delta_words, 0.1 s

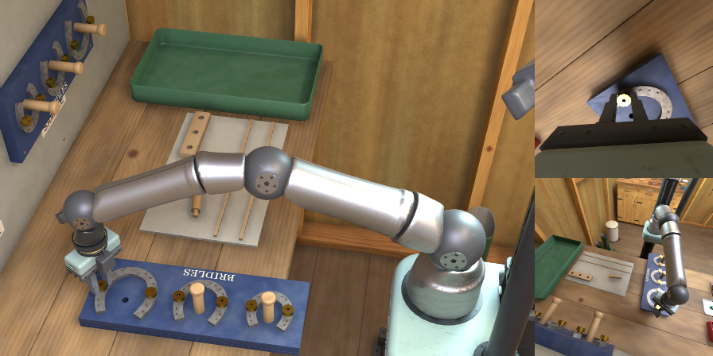R -355 1320 1065, 0 100 0, 62 0 79, 24. Base. Camera 1373, 0 69 72, 100 0 0

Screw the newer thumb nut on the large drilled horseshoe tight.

R right 1 cw 11 close 23 B500500500
